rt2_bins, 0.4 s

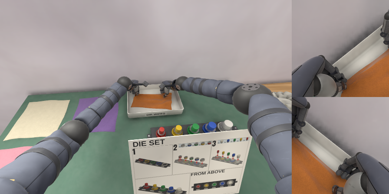R 720 -117 33, 2 14 -99, 96 26 6, 23, tips 15 28 124, 21 66 125, 4 66 125, -13 66 121, -28 68 109. L 721 57 42, 5 -13 -99, -100 8 -6, 0, tips 15 -41 125, 21 -52 126, 2 -48 126, -13 -47 122, -28 -49 109. Base. Head 0 48. Camera 129 0 661, 67 0 -74, 0 -100 0

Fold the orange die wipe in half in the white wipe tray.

0 128 128 130 128 128 128 156 128 124 128 128 132 128 128 132 128 128 132 128 128 132 128 127 128 138 128 128 128 255 128 128 128 128 128 128 128 128 128 128 128 128 128 128 128 128 128 128 128 128
